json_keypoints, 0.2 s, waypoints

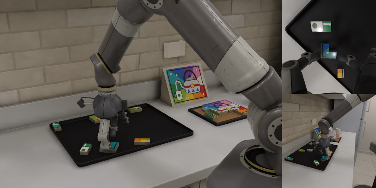R 596 -32 36, 1 -3 -100, 44 -90 3, 51, tips 0 -38 160, 30 124 157, 0 36 163, -30 125 157. Base. Camera -93 733 562, 55 -76 -33, -81 -58 -1
{"arm": {"points": [595.0, -28.5, 156.4, 580.9, -0.1, 35.3, 611.9, -64.2, 37.6], "thumb": [0.0, -38.2, 160.2], "index": [30.3, 124.5, 157.3], "middle": [0.0, 36.4, 162.5], "ring": [-30.3, 124.7, 156.8]}, "base": [0.0, 0.0, 0.000]}

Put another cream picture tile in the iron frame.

{"arm": {"points": [591.6, -30.8, 144.4, 577.6, -2.7, 23.3, 608.8, -66.3, 25.7], "thumb": [0.0, -37.7, 160.2], "index": [30.3, 124.2, 157.1], "middle": [0.0, 35.4, 162.0], "ring": [-30.3, 123.8, 157.8]}, "base": [0.0, 0.0, -0.001]}
